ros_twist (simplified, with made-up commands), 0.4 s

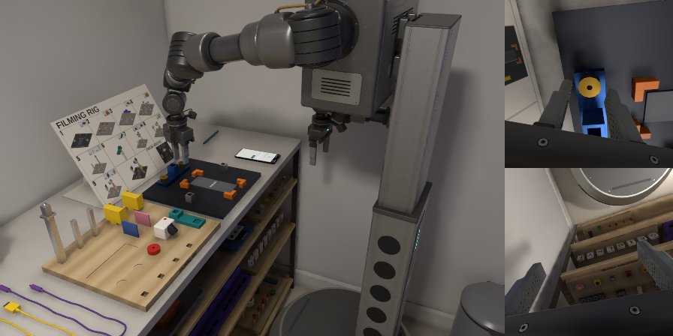R 226 -222 26, 0 0 -100, 0 100 0, 110. L 612 96 61, 0 0 -100, -98 21 0, 40. Base. Camera -258 1043 703, 46 -75 -48, -86 -51 -2

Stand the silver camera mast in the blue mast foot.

right_twist: {linear: {x: 0.000, y: 0.000, z: 0.000}, angular: {x: 0.00, y: 0.00, z: 0.00}}
right_gripper: {position: 0.110}
left_twist: {linear: {x: -0.011, y: 0.116, z: 0.101}, angular: {x: 0.01, y: 0.00, z: 0.42}}
left_gripper: {position: 0.037}
cmd_vel: {linear: {x: 0.000, y: 0.000}, angular: {z: 0.000}}
